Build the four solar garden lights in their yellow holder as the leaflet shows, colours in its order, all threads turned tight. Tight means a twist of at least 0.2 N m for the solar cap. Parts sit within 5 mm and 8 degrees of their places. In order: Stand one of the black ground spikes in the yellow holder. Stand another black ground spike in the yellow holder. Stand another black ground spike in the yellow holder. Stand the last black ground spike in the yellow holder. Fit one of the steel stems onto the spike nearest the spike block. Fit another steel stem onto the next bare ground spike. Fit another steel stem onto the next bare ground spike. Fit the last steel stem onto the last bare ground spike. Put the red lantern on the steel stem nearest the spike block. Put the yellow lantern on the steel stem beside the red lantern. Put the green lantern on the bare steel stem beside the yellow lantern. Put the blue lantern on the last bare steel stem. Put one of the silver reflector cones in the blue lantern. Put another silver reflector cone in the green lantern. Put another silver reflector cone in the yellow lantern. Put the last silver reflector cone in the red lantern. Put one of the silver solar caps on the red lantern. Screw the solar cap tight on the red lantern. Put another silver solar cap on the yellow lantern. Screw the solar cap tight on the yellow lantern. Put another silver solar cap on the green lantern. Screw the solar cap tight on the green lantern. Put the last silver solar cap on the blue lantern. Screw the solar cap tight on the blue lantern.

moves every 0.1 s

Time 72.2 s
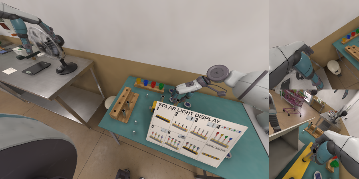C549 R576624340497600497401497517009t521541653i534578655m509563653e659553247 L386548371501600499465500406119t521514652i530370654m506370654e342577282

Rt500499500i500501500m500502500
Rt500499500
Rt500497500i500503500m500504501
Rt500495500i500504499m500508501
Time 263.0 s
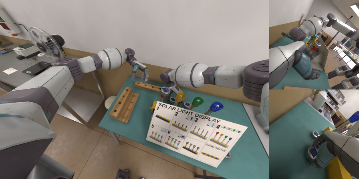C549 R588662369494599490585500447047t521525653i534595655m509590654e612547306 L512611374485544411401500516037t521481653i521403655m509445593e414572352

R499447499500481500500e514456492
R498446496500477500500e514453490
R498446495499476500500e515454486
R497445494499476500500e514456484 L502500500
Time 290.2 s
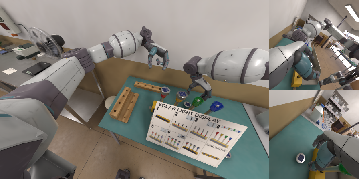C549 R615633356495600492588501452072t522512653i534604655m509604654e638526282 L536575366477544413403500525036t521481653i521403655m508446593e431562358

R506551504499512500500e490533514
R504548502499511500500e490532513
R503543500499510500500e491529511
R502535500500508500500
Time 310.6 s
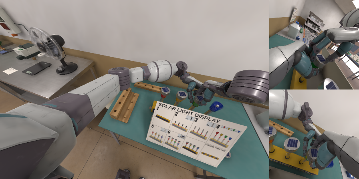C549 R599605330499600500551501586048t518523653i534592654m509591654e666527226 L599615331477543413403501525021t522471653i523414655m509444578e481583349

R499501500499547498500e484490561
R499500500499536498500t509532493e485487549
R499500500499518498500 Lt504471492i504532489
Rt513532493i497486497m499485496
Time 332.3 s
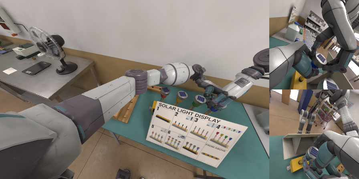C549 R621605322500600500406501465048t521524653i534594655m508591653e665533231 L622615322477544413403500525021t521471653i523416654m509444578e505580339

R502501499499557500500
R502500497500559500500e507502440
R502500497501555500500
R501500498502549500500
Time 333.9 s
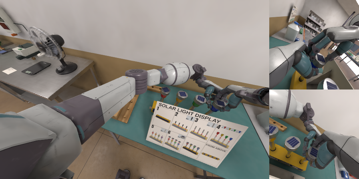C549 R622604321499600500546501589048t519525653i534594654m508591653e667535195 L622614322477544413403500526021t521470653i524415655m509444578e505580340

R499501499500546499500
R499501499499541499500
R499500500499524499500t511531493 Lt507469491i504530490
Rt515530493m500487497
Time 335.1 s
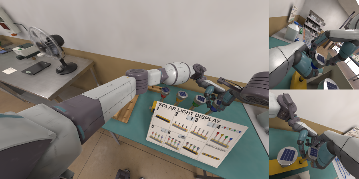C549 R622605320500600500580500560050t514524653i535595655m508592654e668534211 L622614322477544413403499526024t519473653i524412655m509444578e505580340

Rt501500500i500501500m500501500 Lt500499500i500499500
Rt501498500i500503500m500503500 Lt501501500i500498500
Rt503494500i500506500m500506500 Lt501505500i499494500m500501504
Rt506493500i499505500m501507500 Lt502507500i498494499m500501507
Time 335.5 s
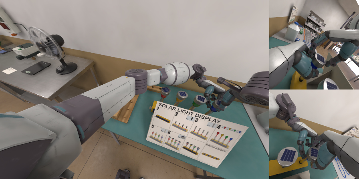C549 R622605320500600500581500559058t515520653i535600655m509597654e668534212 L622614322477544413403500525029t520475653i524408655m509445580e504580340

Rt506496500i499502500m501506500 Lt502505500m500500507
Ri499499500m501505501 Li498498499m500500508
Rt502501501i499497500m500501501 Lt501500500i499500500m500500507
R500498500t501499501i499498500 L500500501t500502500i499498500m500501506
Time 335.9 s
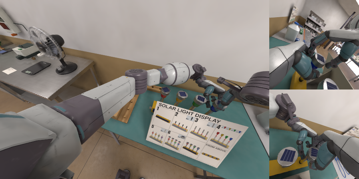C549 R622604320500600500581500559063t520517653i534599655m509601655e668534212 L622614322477544413403500525033t521479653i522405654m509446590e504580340

R500487500 L503495510
R500474500e499489497 L506489521i500498500m500500502e519485492
R501464500m500499500 L507483526e525479490
R500461500m500498500 L506481525e526478490
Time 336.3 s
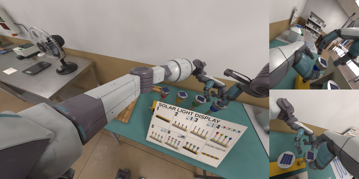C549 R622593321500600500581500559063t521516654i534599655m509601655e668531211 L625610331478544413403500525036t521480653i521403654m509446593e511576338

R500462499 L506478522
R500462500 L505473519
R500475501 L503480511
R500491501 L501492503
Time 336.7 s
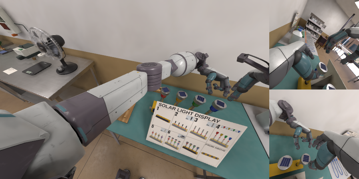C548 R622581321500600500581500559062t521516654i534599655m509599655e667527211 L627601338478544413403500525036t521481653i521403654m509446593e519568335

hold
hold
R500500500
hold
R500499499 L500500500
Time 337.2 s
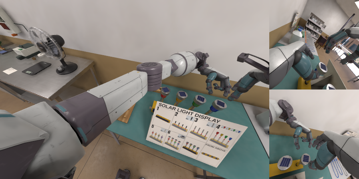C549 R622581321500600500581500559062t521516654i534599655m509599655e667527210 L627601338477544413403500525036t521481653i521403654m509446593e519567335

hold
hold
hold
hold
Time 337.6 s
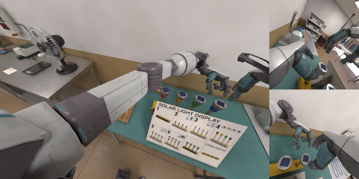C549 R622580321500600500581500559062t521516654i534599655m509599655e667527210 L627601338477544413403500525036t521481653i521403654m509446593e520567335

hold
hold
hold
hold
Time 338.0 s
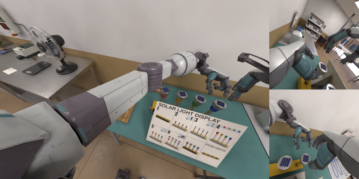C549 R622580321500600500581500559062t521516654i534599655m509599655e667527210 L627601338477544413403500525036t521481653i521403654m509446593e520567335

done
